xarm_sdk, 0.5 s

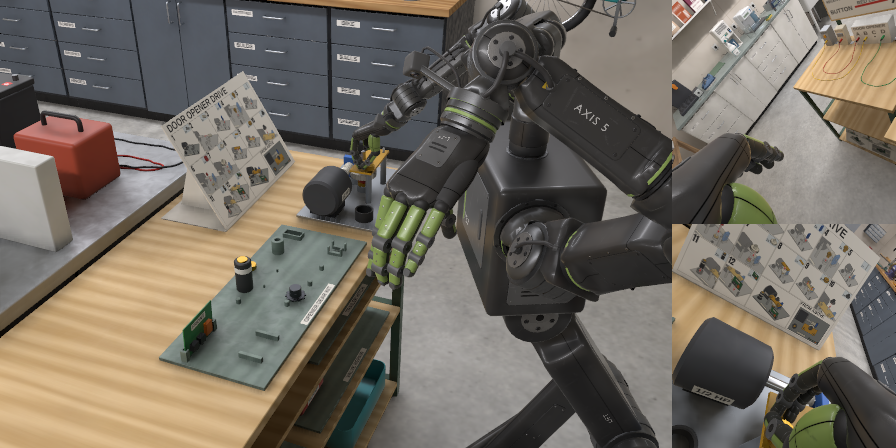R 240 -581 123, 3 1 -100, 79 -62 2, 0, tips 27 47 118, 23 60 124, 6 64 124, -10 43 56, -22 42 51. L 272 415 508, 0 1 -100, -77 -64 0, 96, tips 15 12 123, 21 -106 124, 4 -106 125, -13 -107 122, -28 -104 102. Base. Camera 386 1085 939, -3 -86 -51, -100 5 -1
right.set_servo_cartesian([240.1, -581.4, 122.8, 178.9, -1.4, 52.0])
right.set_gripper_position(0)
right.move_thumb(26.8, 47.4, 118.3)
right.move_index(22.9, 59.7, 124.1)
right.move_middle(5.9, 63.5, 124.3)
right.move_ring(-10.3, 43.0, 56.1)
right.move_little(-21.8, 41.5, 51.0)
left.set_servo_cartesian([272.5, 415.3, 507.6, -179.8, 0.3, -50.2])
left.set_gripper_position(850)
left.move_thumb(15.0, 12.0, 123.1)
left.move_index(21.1, -105.6, 124.2)
left.move_middle(4.0, -106.2, 125.3)
left.move_ring(-12.5, -106.9, 121.5)
left.move_little(-28.1, -104.4, 102.2)
base.move(0.0, 0.0, 0.0)

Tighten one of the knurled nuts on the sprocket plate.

right.set_servo_cartesian([232.9, -585.3, 122.8, 179.1, -0.9, 51.5])
right.set_gripper_position(392)
right.move_thumb(8.1, 9.9, 124.2)
right.move_index(23.1, 69.4, 125.4)
right.move_middle(5.8, 70.7, 125.4)
right.move_ring(-10.2, 40.5, 62.8)
right.move_little(-21.4, 39.9, 56.4)
left.set_servo_cartesian([269.3, 416.1, 508.1, -179.8, 0.2, -50.1])
base.move(-0.4, 0.1, -0.2)
